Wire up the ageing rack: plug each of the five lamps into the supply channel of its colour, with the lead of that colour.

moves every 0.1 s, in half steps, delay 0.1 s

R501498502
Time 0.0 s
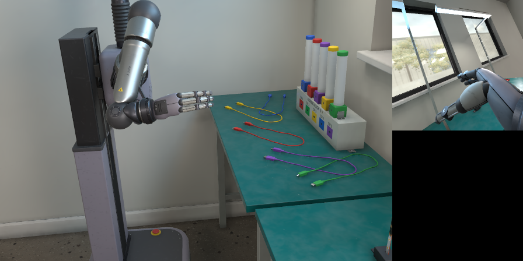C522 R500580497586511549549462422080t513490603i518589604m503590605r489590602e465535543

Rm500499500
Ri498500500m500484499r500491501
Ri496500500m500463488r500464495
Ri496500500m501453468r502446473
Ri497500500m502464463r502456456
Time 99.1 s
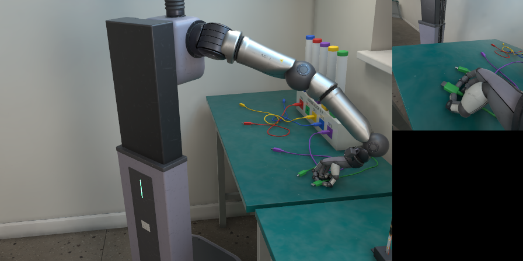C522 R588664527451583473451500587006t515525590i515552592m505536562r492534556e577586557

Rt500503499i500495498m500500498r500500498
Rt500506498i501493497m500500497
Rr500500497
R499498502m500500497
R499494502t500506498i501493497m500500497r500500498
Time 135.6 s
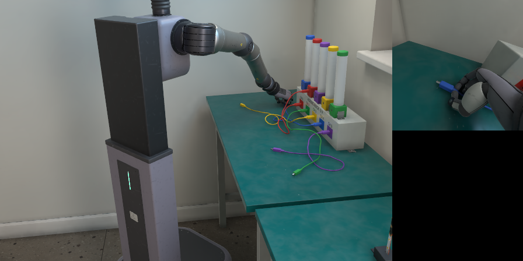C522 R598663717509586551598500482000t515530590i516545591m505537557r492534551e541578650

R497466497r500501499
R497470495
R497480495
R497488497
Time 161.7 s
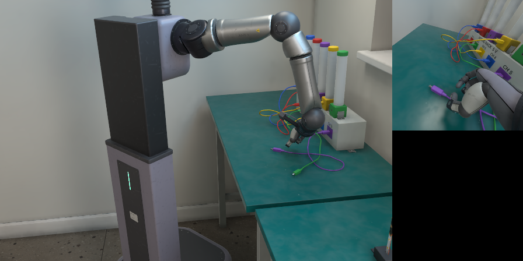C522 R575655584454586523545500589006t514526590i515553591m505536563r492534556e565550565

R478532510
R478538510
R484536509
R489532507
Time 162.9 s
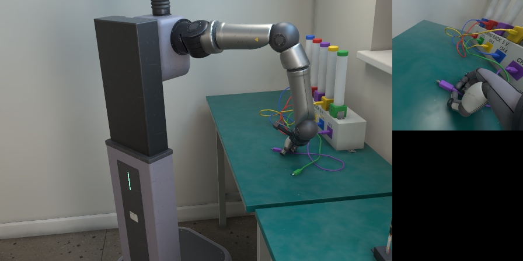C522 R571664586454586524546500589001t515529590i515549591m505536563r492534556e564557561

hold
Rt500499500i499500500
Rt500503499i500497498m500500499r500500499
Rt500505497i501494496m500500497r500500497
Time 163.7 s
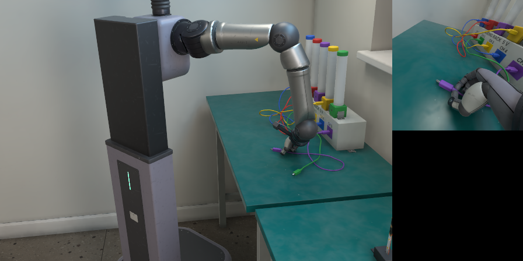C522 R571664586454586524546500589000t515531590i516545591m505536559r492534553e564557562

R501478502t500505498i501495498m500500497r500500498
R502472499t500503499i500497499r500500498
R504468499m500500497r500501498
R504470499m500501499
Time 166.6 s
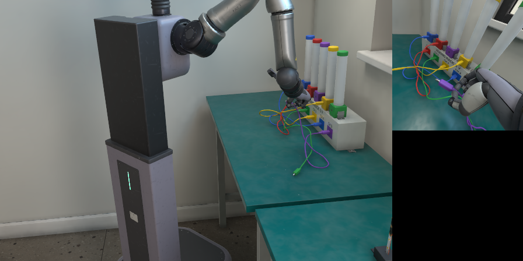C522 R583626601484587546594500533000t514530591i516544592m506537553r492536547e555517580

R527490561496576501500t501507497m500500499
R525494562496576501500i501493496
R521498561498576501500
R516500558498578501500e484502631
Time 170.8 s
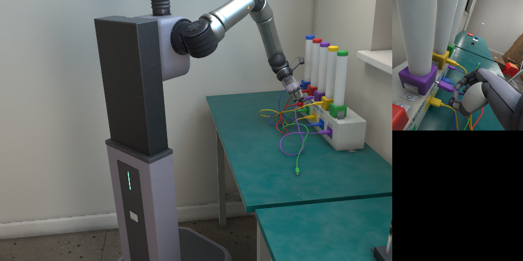C522 R601635638549587496492500400000t514530591i516545592m506537555r492535549e550535638

R509492502
R507490502
R505490503
Ri501495497m500500501
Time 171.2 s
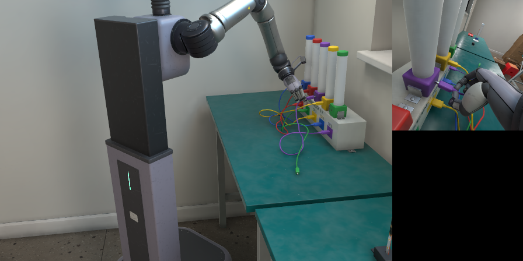C522 R602634638549587495492499400000t513531590i516545592m506537555r492535549e551535637

Rt502505498i501494497m499500500
Rt502506498m500500499r500501499
Rt502507497i501493496m500500498
Rr500501498
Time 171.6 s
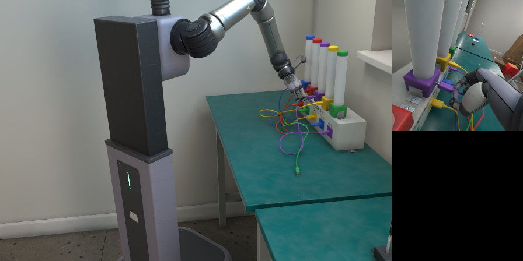C522 R602633638549587495492499400000t513531590i516545592m505537555r492536549e551535637

R505498503i502492496
R507496504t503507497m500501499
R510496506
R514496507
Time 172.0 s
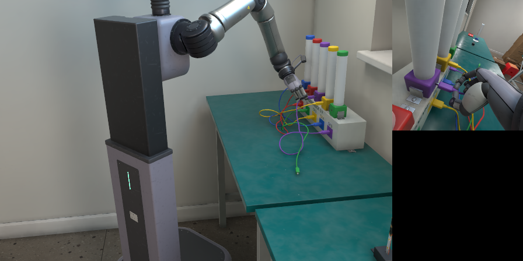C522 R602633638549587495491499400000t514531591i520544593m505538553r491536547e551535637

R519496507
R521496507
R519498507
R521496509
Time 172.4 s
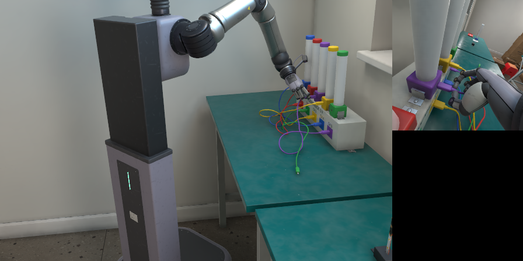C522 R603633638549587495491499400000t514531591i520544593m505538553r491536547e552536637

hold
R521496509502498499500
hold
hold
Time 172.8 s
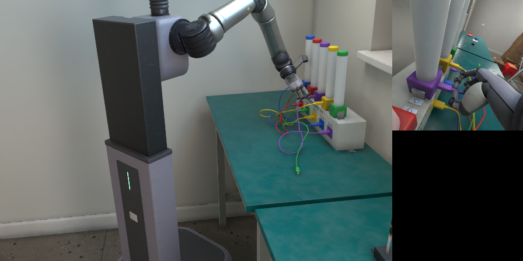C522 R603633639548587495491500400000t514531591i520544592m505538553r492536547e552536637

R507498504
R498498499i497493496
R496498499t501505498i496496497m500499502r500499502
Rt501499499i496503498m500498506r500499504
R494498500t501495500i498508499m500500506r500498508
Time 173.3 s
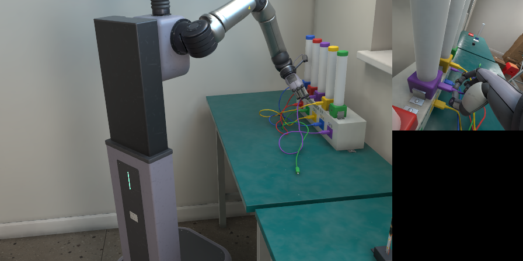C522 R604633639549587496492500400000t513531591i516545592m505538554r492536548e551535637

Rt501495500i499509500m500500506r500498506
Rt501495500m500500504r500499504
Rt501498500i500503500m500499503
Rr500500501
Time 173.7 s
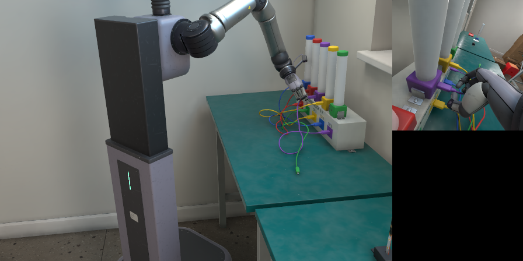C522 R603633639549587496492500400007t514525590i515554592m505537561r492534555e551535637

R496496499i500499500
R489482499
R481468493500504500500e485470498
R472456466500520500500
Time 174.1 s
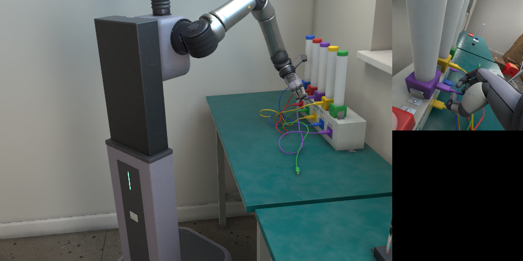C522 R602631638549587496491500400007t515525590i515553592m505536562r492534556e550533636

R464454435500538500500
R459462403500554500500
R458472383499566498500
R459482372498572499500
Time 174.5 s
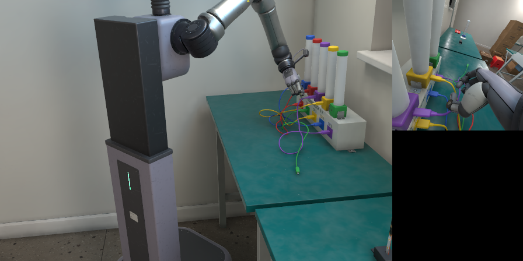C522 R597625626547587486470500405007t515525590i515553592m505536562r492534556e550527632

R459488370498574499500e527484439
R459496372498576501500e530492434
R459504372500576500500e531500431
R460516374499576498500e539512423
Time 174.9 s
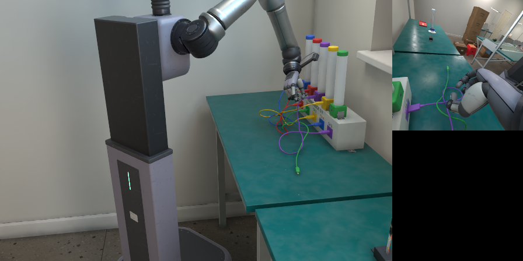C522 R589623601534587464428500431007t515525590i515553592m505536562r492534556e556523618

R460530376498574499500e546524403
R464546381498574499500e550542393
R464562383498574501500e551562381
R468578389498574501500e544578370
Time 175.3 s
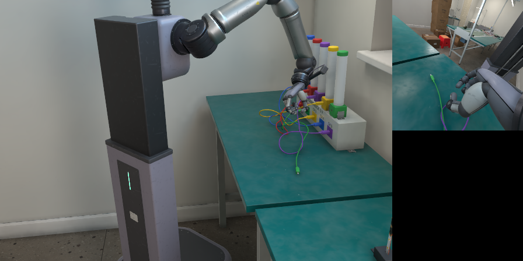C522 R583631579516586452405500469007t515525590i515553592m505536562r492534556e564529601

R471590392498572501500e535594368
R476596403498564499500e521600378
R480594416498550499500e511600404
R484578440498532499500
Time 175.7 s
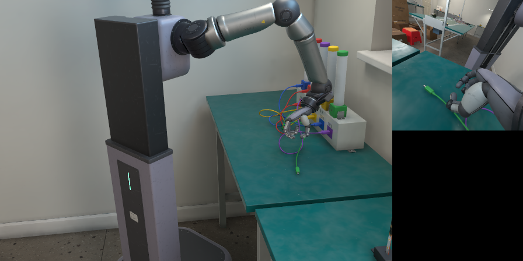C522 R578647562496586449400500507007t515525590i515553592m505536562r492534556e569546580

R490558461
R495534481499506498500
hold
hold
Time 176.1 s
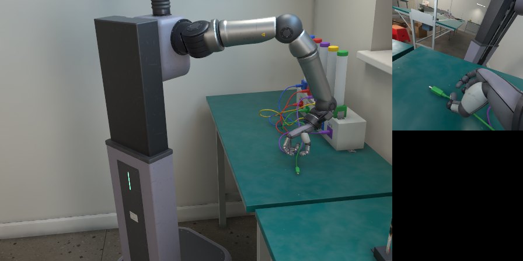C522 R577654557493585449401500514007t515525590i515553592m505536562r492534556e569553577

R498500501500500500500
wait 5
R499498504
hold
hold
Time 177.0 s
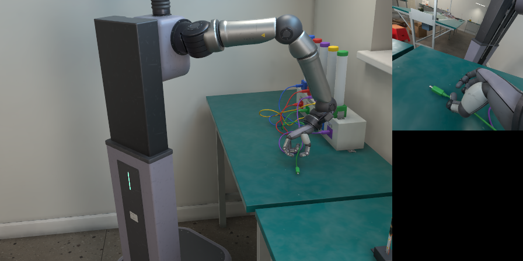C522 R577655557493586449401500515007t515525590i515553592m505536562r492534556e569554577

hold
hold
R498508492
R496520485
R494532479502498499500
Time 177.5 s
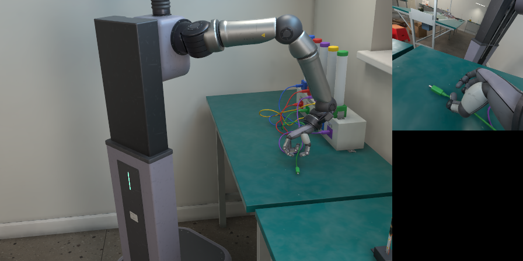C522 R577656557493586449401500515007t515525590i515553592m505536562r492534556e569555577

R494538477
R495536483
R497532488500500500500
R497520495
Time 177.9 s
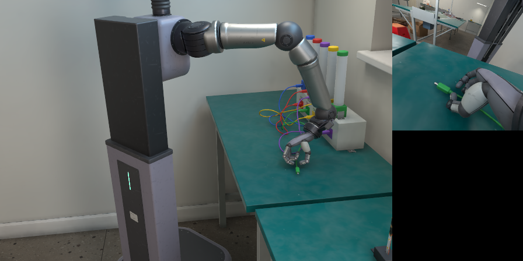C522 R576662553493586449401500514007t515525590i515553592m505536562r492534556e570561576

hold
R498502501
Rt499504500i500496500
Ri500495500
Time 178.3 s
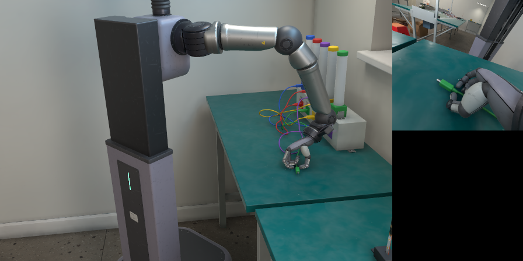C522 R576664552493586449401500514006t515525590i515553592m505536562r492534556e570562576

hold
Rt500502500i501495500
Rt500503500i501495500
Ri501495500
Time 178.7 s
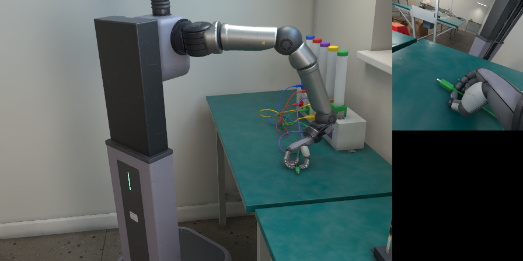C522 R576664553493586449401500514001t515528590i515548592m506536562r492534556e570562576

Rt500501500i499500500
Rt499502499i500497499
Rt500505498i501495497m500500498r500500498
Rt500507497i501493496m500500497
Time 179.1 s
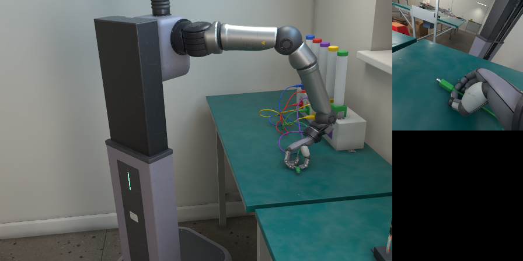C522 R576664553493586449401500514000t515529590i516545592m506536562r492534556e570562576

R498498501r500500497
R498494501m500500497
R498488501m500500497r500500498
R499478502t500504498i501495498r500500498
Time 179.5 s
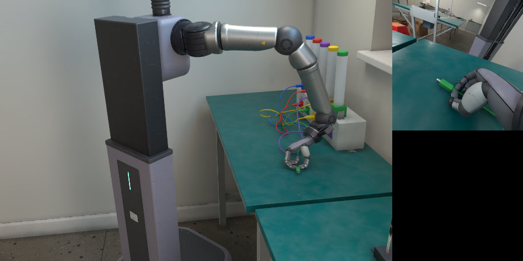C522 R576664553493586449401500514000t515530590i516544591m506536559r492534553e570562576

R499470504t500503499i501497499m500500497r500500498
R500468506r500501498
R498472507m500501499e494476487
R499480504r500501499
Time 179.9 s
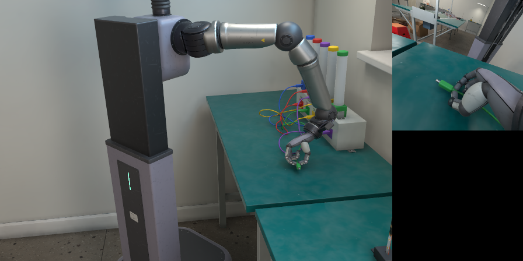C522 R576660553493586449401500514000t515530591i516545592m506536555r492534550e569558575

hold
hold
hold
hold
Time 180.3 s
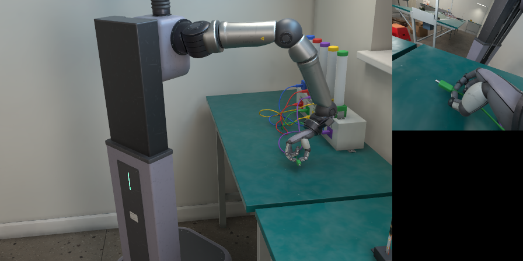C522 R576657553493586449401500514000t515530591i516545592m506537555r492535549e569556574

R499482502
R499460502
R499430504500496500500
R501408510500488500500
R507402525500470500500i500496498m500500501
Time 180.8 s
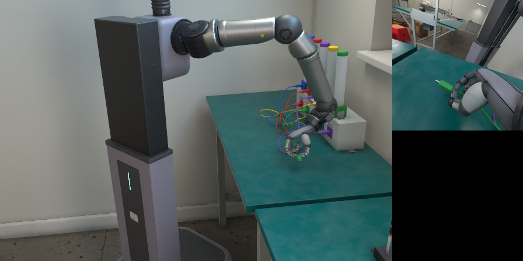C522 R577650554494586449401500513000t515530591i516545592m506537555r492535549e567547573

R513410542502452499500t500505498
R519426555502438501500i501495497m500500499r500501499
R522438560502430501500t501504498i501496498
R525452564501426502500e489444567
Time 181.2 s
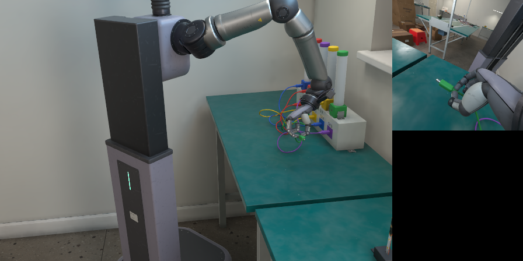C522 R579637559506587450401501489000t514530591i516544592m506537556r492535549e565536578

R526462565502426501500m500500501r500499501e487452568
R526472567502426501500e489462565
R525482568502426501500t500504498
R526490567502426501500
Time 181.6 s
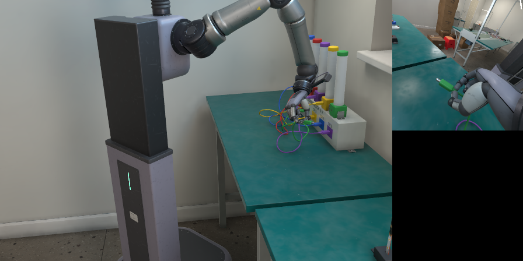C522 R585629572528587460418500443000t515530591i516544592m506537556r492535550e563526591

R526496567502426501500m500500499r500501499
R526502567501426502500
R526506565501426502500
R525514564501426504500
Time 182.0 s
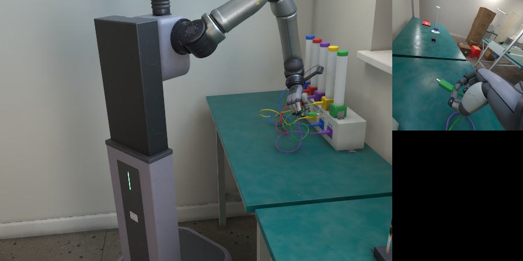C522 R590629583540588474445500416000t514530591i516544592m506537555r492535549e561524598

R527520561503428503500r500500501
R534524557503432503500m500500501
R540524549501440502500
R547518535500458500500
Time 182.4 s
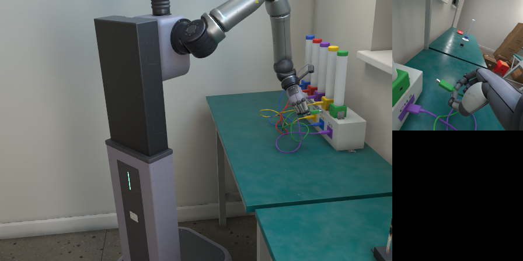C522 R596633595545589495490500401000t514530591i516544592m506537555r492536549e561525608

R545512521500476500500
R531504508
hold
hold
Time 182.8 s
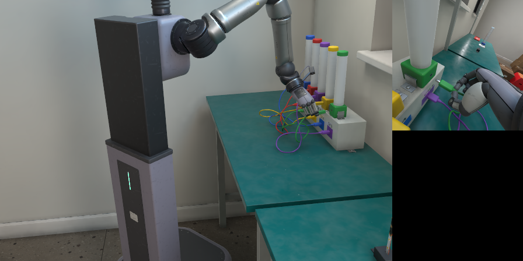C522 R603635599545589502505500400000t514530591i516544592m506537556r492536550e562527609

hold
hold
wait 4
R500496500500506500500
R504494501500510500500
